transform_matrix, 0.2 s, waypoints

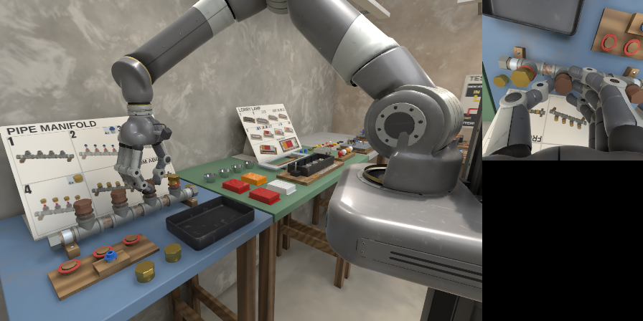R 643 63 963, 0 0 -100, 13 99 0, 30, tips 0 -26 176, 30 19 176, 0 27 179, -30 19 176. Base. Camera 119 510 1199, 45 -85 -27, -88 -47 -1
matrix: -0.991 0.134 0.004 0.643 0.134 0.991 -0.002 0.063 -0.004 -0.001 -1.000 0.963; gripper: 0.030; thumb: 0.000 -0.026 0.176; index: 0.030 0.019 0.176; middle: 0.000 0.027 0.179; ring: -0.030 0.019 0.176
base: 0.000 0.000 0.000

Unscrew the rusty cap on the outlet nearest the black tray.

matrix: -0.949 -0.314 0.004 0.643 -0.314 0.949 0.000 0.065 -0.004 -0.001 -1.000 0.963; gripper: 0.015; thumb: 0.000 -0.018 0.174; index: 0.030 0.019 0.177; middle: 0.000 0.018 0.176; ring: -0.030 0.019 0.177
